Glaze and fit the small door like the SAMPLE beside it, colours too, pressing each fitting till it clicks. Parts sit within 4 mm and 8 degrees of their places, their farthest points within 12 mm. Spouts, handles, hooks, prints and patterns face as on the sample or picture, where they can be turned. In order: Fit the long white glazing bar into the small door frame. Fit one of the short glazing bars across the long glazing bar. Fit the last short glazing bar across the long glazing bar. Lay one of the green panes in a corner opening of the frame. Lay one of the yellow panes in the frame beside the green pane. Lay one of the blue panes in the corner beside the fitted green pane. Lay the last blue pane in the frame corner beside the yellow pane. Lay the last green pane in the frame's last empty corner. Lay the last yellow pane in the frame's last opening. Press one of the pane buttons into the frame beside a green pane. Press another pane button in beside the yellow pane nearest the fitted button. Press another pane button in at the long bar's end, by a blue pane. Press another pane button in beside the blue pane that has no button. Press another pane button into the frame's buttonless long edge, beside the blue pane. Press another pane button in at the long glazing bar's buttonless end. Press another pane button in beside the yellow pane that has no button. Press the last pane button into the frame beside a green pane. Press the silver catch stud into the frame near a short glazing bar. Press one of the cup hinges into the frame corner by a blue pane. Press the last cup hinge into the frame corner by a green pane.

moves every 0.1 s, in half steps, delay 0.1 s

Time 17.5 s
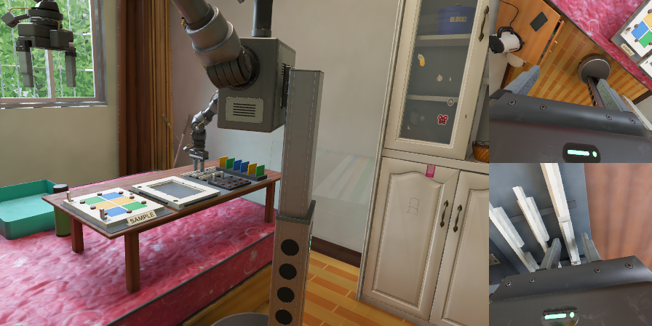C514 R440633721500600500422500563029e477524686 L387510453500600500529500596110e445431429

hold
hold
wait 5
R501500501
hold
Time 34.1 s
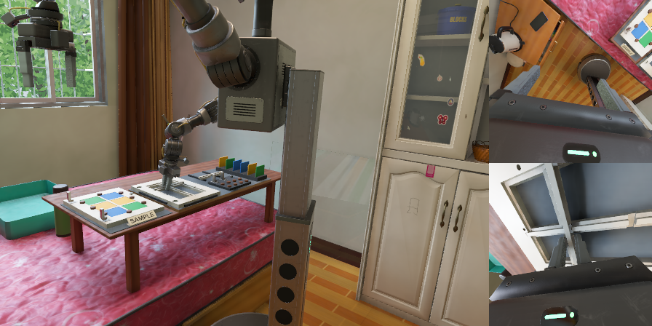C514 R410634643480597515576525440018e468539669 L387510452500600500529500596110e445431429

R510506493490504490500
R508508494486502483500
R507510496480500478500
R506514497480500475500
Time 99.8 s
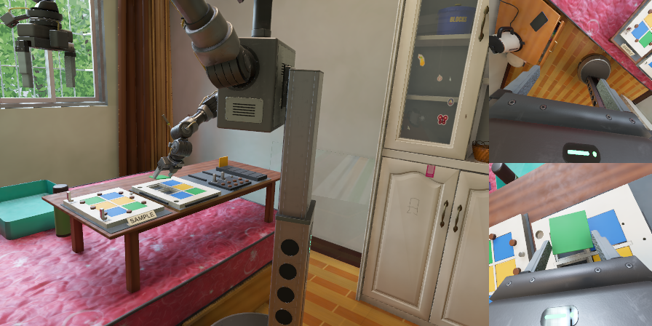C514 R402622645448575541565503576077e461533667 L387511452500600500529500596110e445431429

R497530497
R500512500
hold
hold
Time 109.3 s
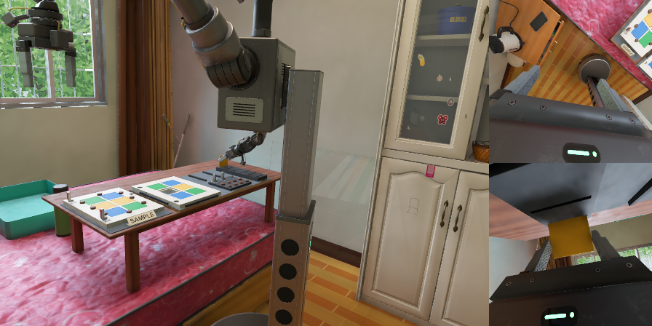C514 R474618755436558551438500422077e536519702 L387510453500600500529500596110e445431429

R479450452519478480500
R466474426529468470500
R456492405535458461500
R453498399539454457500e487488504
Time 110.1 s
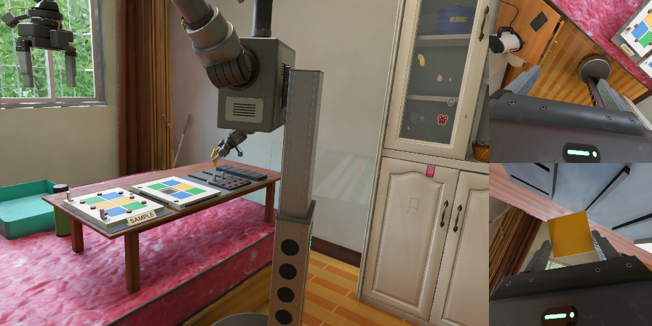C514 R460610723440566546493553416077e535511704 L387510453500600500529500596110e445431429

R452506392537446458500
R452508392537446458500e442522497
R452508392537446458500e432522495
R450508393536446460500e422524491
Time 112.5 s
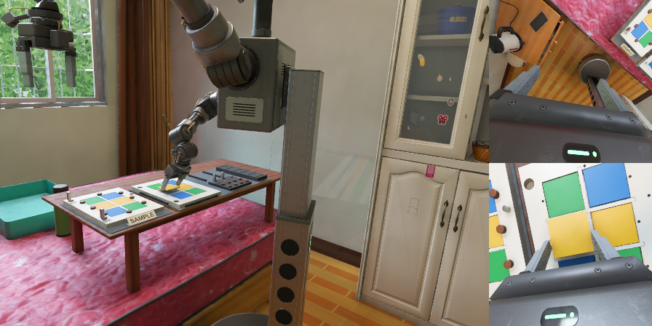C514 R418627630460586532562500578077e458535662 L387510453500600500529500596110e445431429

hold
hold
R501508501
R503518500
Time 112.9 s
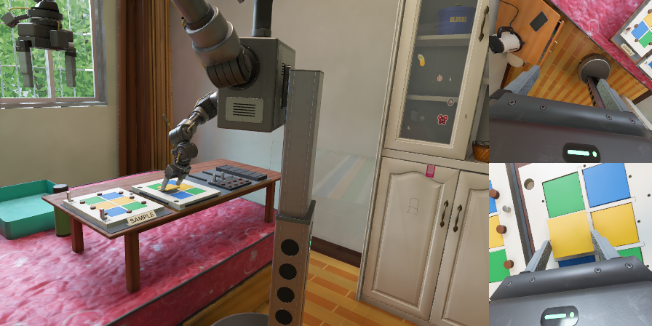C514 R418627630460586532562500578077e458535662 L387510453500600500529500596110e445431429

R503522500
R503518500
hold
hold
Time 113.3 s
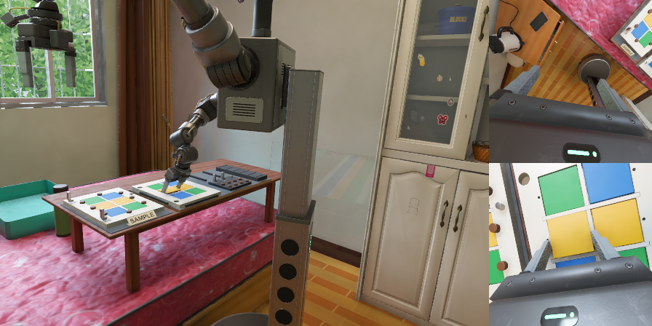C514 R419631630460586532563500578077e459537661 L387510453500600500529500596110e445431429

hold
R500500500500500500510
R500500500500500500509
hold
hold
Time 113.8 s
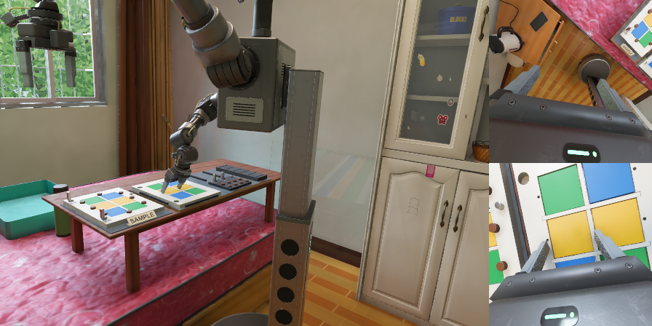C514 R419631630460586532563500578086e459536661 L387510452500600500529500596110e445431429

R500500500500500500506
R500492500
R500486500
R500488500
hold
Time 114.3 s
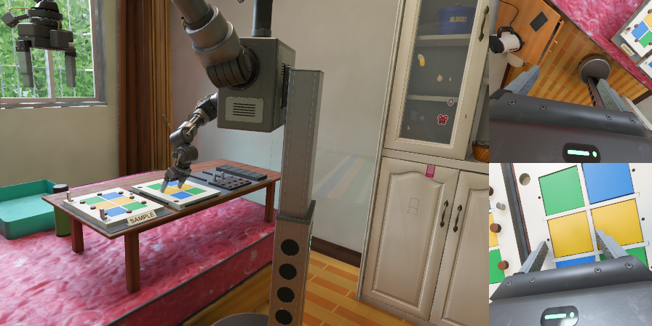C514 R419629630460586532562500578092e459536662 L387510453500600500529500596110e445431429

R501500501
hold
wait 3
R501478501
R504460504499502499460
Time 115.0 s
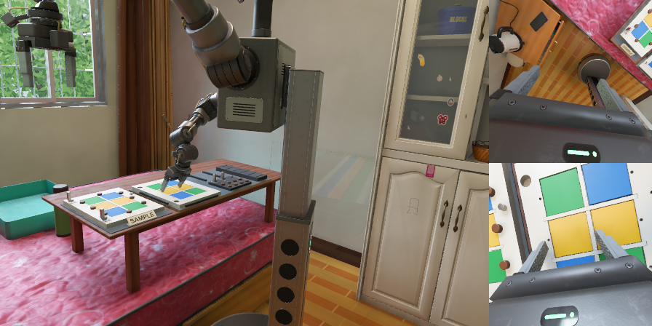C514 R419629630460586532563500578092e459536662 L387510452500600500529500596110e445431429

R519458512494510500460
R541472526489518500460e520486536
R573486545480530500460e549488564
R594496563475542500467
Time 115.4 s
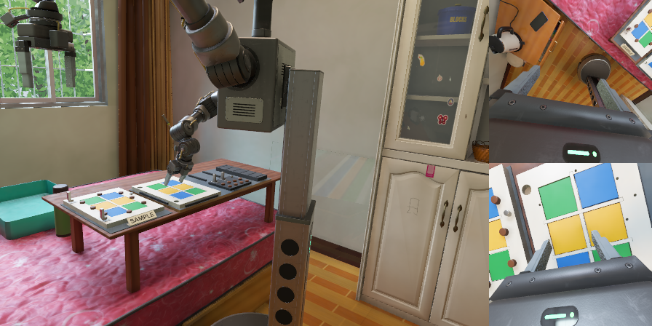C514 R424621633462587531569505573062e463532669 L387511452500600500529500596110e445431429

R610502573470550499500
R613504573470552499500
R613502573472552498500
R614502572473552496500
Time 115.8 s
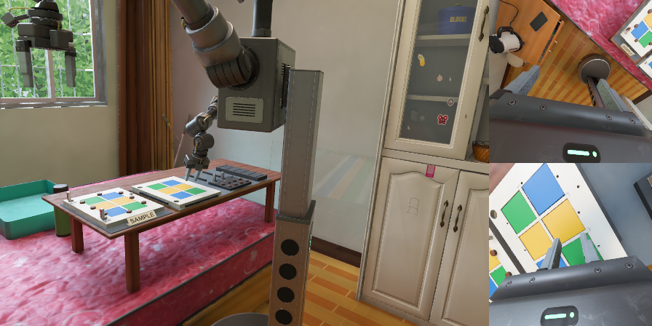C514 R446622647472593524589516544036e485530688 L387510453500600500529500596110e445431429

R614500572475554498500
R613500573476554496500e635450561
R614500574477554495500
R614500574477554492500
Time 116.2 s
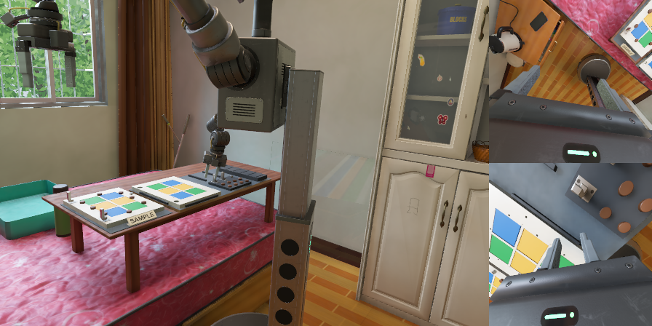C514 R468622662481597516598518505036e512521700 L387510452500600500529500596110e445431429

R614500572479554490500
R613498573480556492500
R614498574481556490500
R610500570484554490500
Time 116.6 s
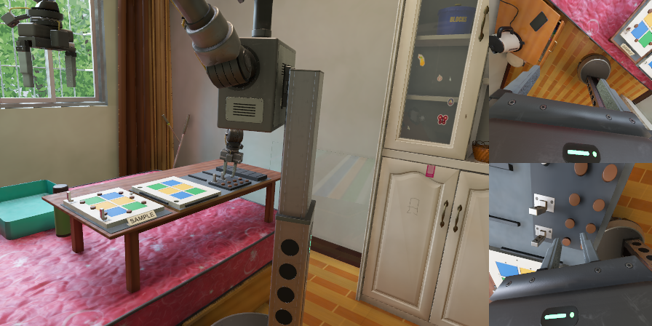C514 R491622676491599507593511466036e535510704 L387510453500600500529500596110e445431429

R594506561487546490500
R574514547490536490500
R544526529494522494500
R520536514497510497500
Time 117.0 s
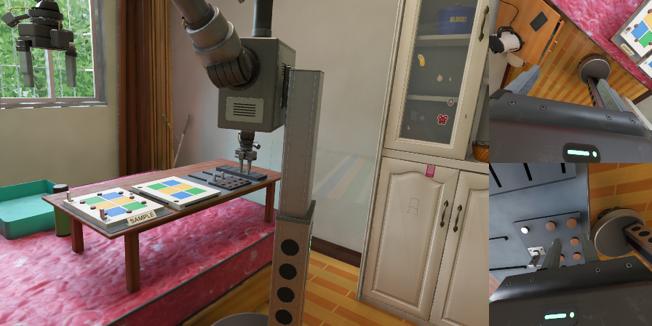C514 R508623687499600500580501440036e544504704 L388510453500600500529500596110e445431429

R506528503
hold
hold
hold
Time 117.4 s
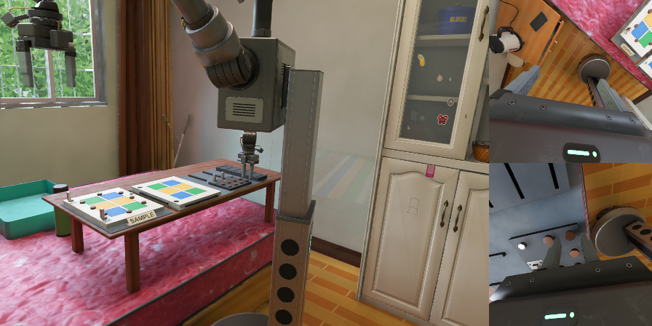C514 R510628688500600499578500438036e542506704 L387510453500600500529500596110e445431429

hold
R500510500
R499522501
R499528501
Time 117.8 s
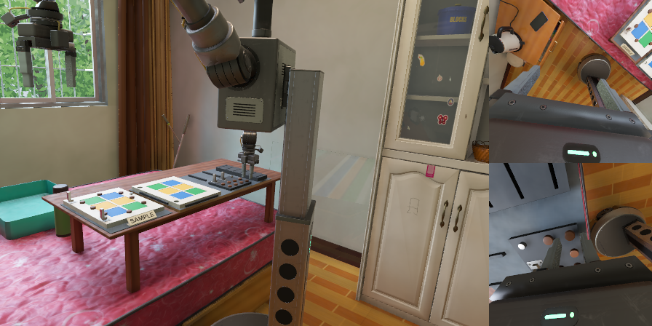C514 R510628688499600500578500438036e542507704 L387510452500600500529500596110e445431429

R499524501
R500514500
hold
hold
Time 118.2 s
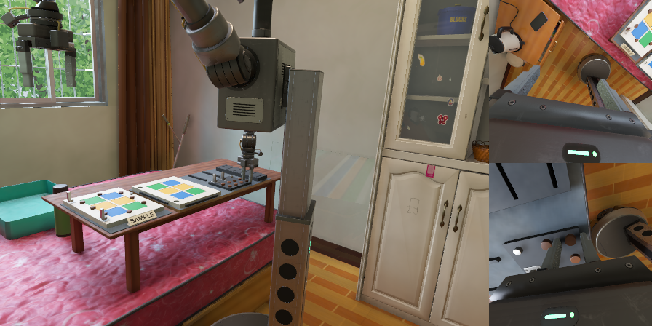C514 R510633689500600499578500438036e540510703 L387510453500600500529500596110e445431429

R499500499500500500464
hold
R500500500
hold
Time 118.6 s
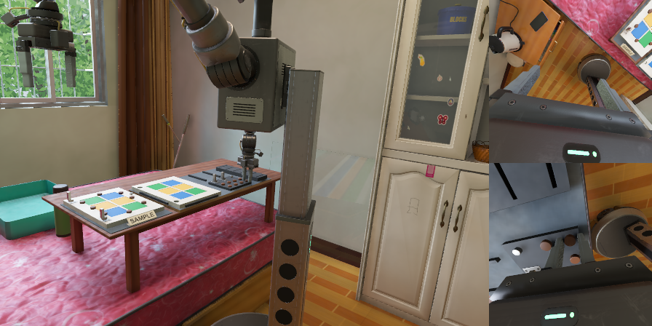C514 R510633688500600500578500438020e540510703 L387510453500600500529500596110e445431429

hold
hold
R500478500
R499456499
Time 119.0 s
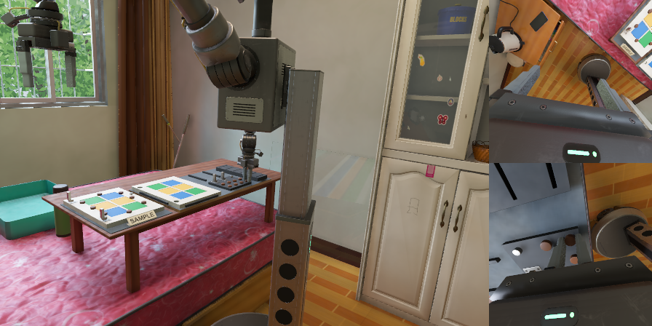C514 R510632688500600499578500438020e540509703 L387510453500600500529500596110e445431429

R491436494
R480434483
R451452458
R421476435
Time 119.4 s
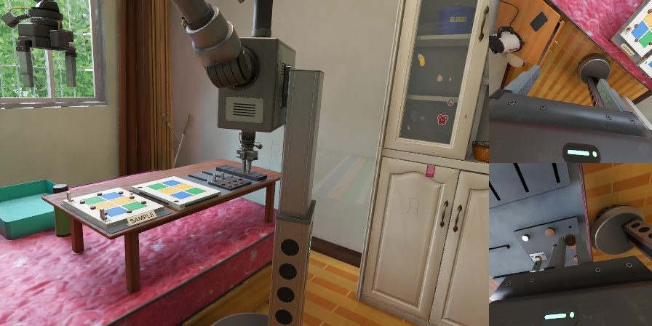C514 R506620685499600500578500438020e543504704 L388510452500600500529500596110e445431429

R397494417e401552502
R390500413e380558495
R384500410
R388500409
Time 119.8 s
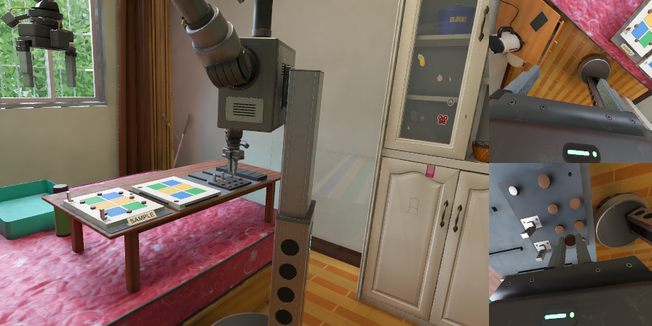C514 R484620668500600499578500438020e522515703 L387510453500600500529500596110e445431429

R388498409
R391500408
R400502417
R415506429
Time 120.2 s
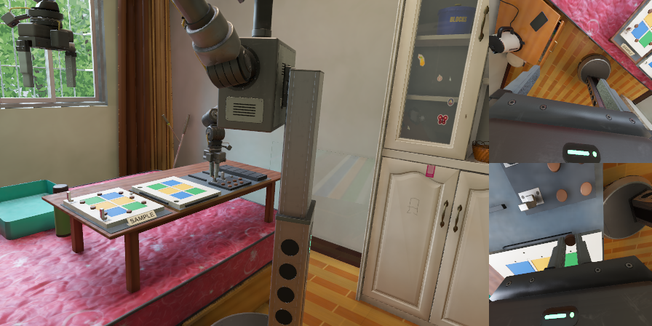C514 R463620650500600500578500438020e496524695 L387510452500600500529500596110e445431429

R443520453
R471532475
R491526492
hold
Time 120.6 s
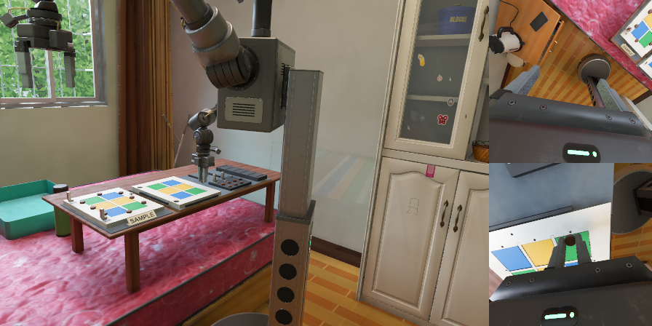C514 R455624644500600500578500438020e487529689 L387510452500600500529500596110e445431429

R501502501500500500500
hold
R500500500
hold
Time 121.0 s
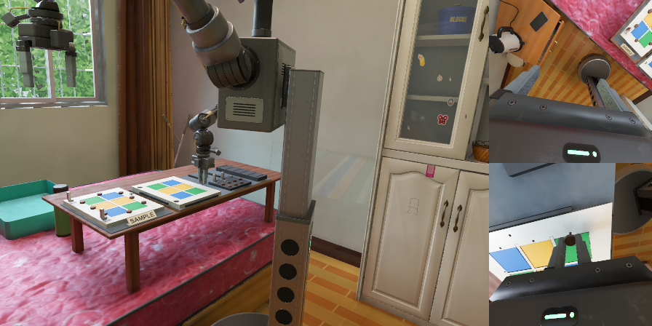C514 R455624644500600500578500438020e487529689 L387510453500600500529500596110e445431429

hold
hold
hold
hold
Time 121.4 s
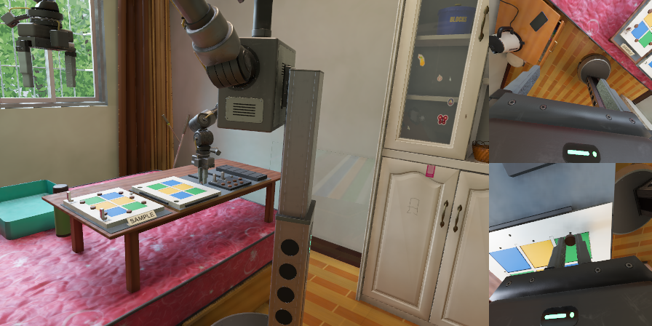C514 R455624644500600500578500438020e487529689 L387510453500600500529500596110e445431429

hold
R500510500
R500520500e496504496
R500524500
R499520501
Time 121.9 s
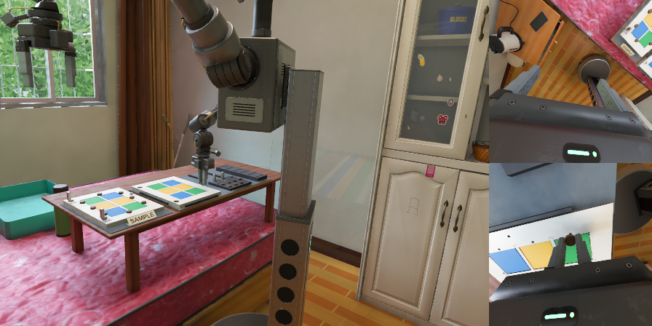C514 R455627644500600500578500438020e486530688 L387510452500600500529500596110e445431429

R500518500
R500516500
hold
hold
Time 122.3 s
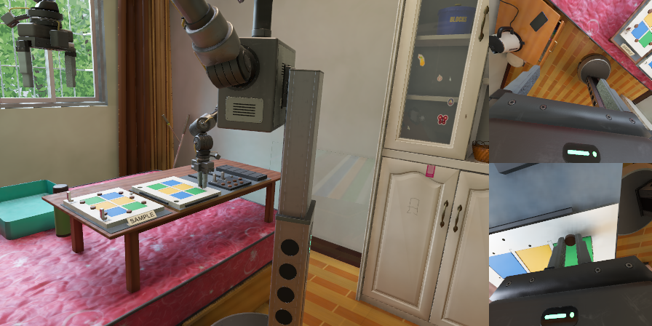C514 R455630644500600500578500438020e486531688 L387510453500600500529500596110e445431429

R500500500
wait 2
R500506500
R500512500
R500516500
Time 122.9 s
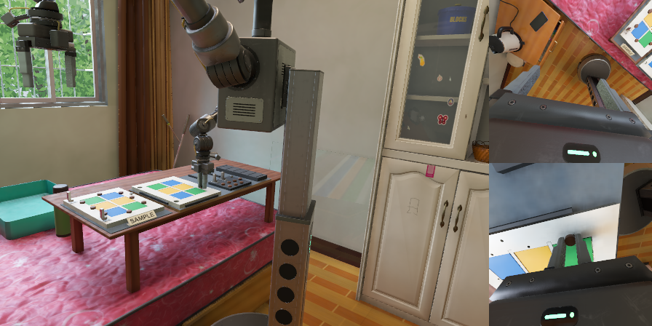C514 R455632644500600500578500438020e487532687 L387510452500600500529500596110e445431429

R500516500
hold
R500516500
hold
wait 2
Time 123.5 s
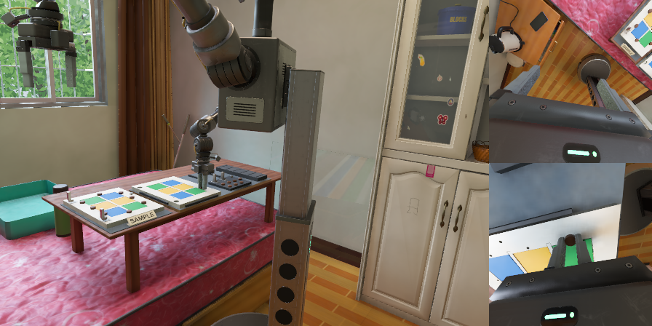C514 R455632644500600500578500438020e487532687 L388510452500600500529500596110e445431429

R500508500500500500512
R500502500
R500500500
hold
hold
